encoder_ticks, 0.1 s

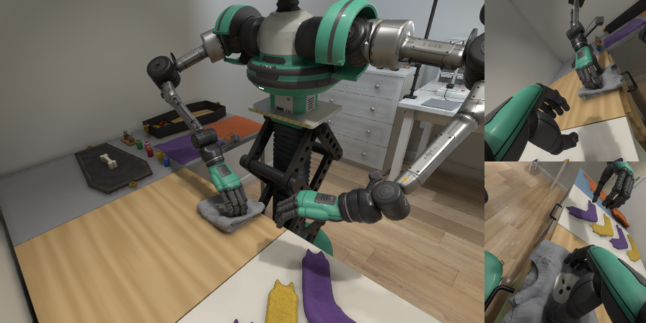R joints 72 33 -110 107 60 -27 1, 326 45 785, 1 4 -100, 12 99 4, 85, tips 15 -3 124, 21 97 126, 4 97 125, -12 97 122, -28 97 106. L joints 36 91 -72 104 -13 45 63, 351 292 873, 15 -40 -90, -31 85 -43, 40, tips 15 -19 124, 21 -74 125, 4 -74 125, -13 -75 122, -28 -77 109. Torso joints 304. Base. Camera 767 576 1330, -59 -64 -50, -72 69 -5
2864,2427,798,3265,2732,1735,2055,85,15,-3,124,21,97,126,4,97,125,-12,97,122,-28,97,106,2460,3079,1234,3234,1899,2555,2761,40,15,-19,124,21,-74,125,4,-74,125,-13,-75,122,-28,-77,109,304,0,0,2048

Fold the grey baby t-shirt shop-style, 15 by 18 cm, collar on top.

2861,2428,797,3274,2719,1733,2061,92,16,-7,124,21,99,125,4,99,125,-12,99,122,-28,99,105,2460,3079,1234,3235,1899,2555,2761,40,15,-19,124,21,-74,125,4,-74,125,-13,-75,122,-27,-77,109,304,0,0,2048
